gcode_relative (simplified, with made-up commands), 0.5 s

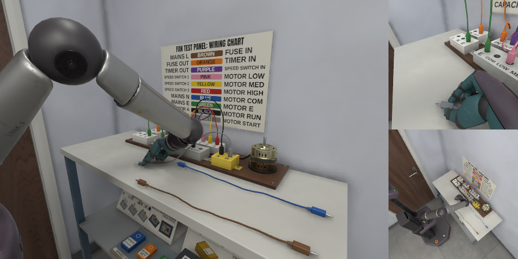R 519 -7 15, -48 50 -72, 72 70 0, 2, tips 15 34 125, 16 58 126, 6 44 74, -10 40 65, -22 39 59. Base. Camera 107 -543 302, 77 59 -25, 60 -80 0

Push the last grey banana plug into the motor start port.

G91 G1 X5.3 Y-5.0 Z26.5 A0.0 B0.0 C0.0 S0.0
M100 (thumb) 0.4 0.0 0.1
M100 (index) -0.1 1.2 0.5
M100 (middle) 0.0 0.2 -3.7
M100 (ring) 0.1 0.0 -3.7
M100 (little) 0.2 0.1 -3.6
